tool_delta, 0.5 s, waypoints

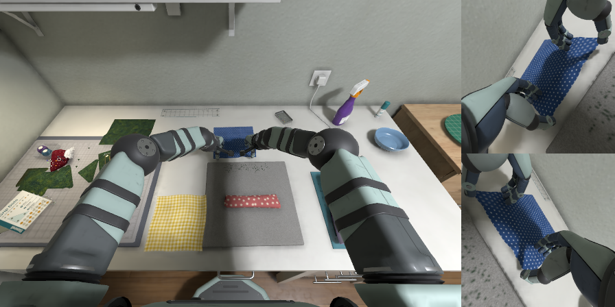R 86 671 536, 0 100 0, -25 0 97, 48, tips 12 9 104, 18 69 105, 3 70 105, -10 70 102. L -51 672 527, 1 100 -1, -17 -1 -99, 48, tips 12 -9 105, 18 -70 105, 4 -70 105, -11 -70 103. Base. Head 0 52. Camera 816, 0 79 61, 100 0 0

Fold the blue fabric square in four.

R500500512500500500501t500500500i500500500m500500500r500500500 L499500512500500500500t500500500i500501500m500500500r500501500 B500500500
